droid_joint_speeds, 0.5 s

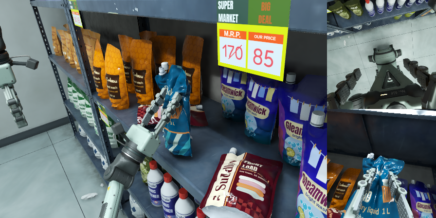R joints 54 53 -50 111 -56 -42 -70, 691 -223 1094, 79 11 61, 14 -99 0, 39. L joints 148 24 -96 101 -35 98 -102, 334 14 1076, 0 0 -100, 0 -100 0, 116. Torso joints 224. Camera 371 -748 1379, 44 77 -46, 83 -54 -11

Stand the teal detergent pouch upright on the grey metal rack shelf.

[-0.13, -0.01, -0.01, -0.03, -0.21, -0.03, 0.14, 0.70, 0.00, 0.00, 0.00, 0.00, 0.00, 0.00, 0.00, 0.00, 0.000]
